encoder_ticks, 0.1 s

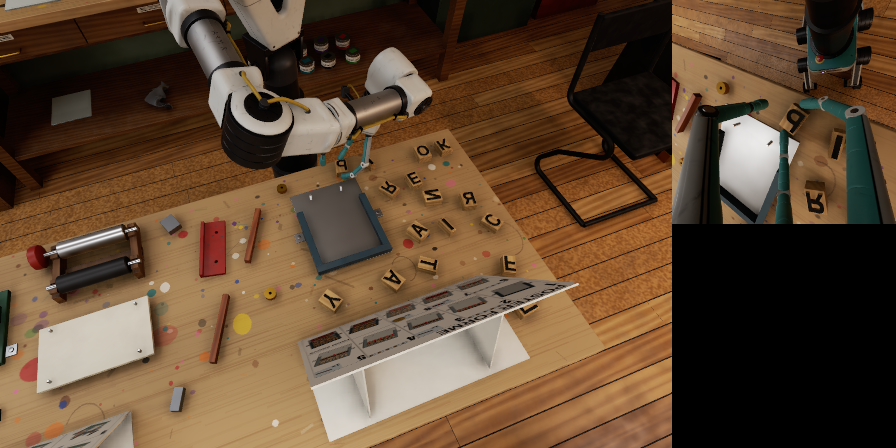R joints 81 22 -106 106 -91 95 -148, 298 -74 28, -25 -34 -91, 53 73 -42, 56, tips 0 -34 200, 30 17 200, -30 17 200. Torso joints 428. Base. Camera 821 -553 839, -41 36 -84, 70 72 -3
2965,2299,840,3252,1008,3127,364,56,0,-34,200,30,17,200,-30,17,200,428,0,0,2048

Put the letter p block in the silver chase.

2962,2297,838,3248,1004,3124,364,50,0,-31,199,26,15,199,-26,15,199,428,0,0,2048
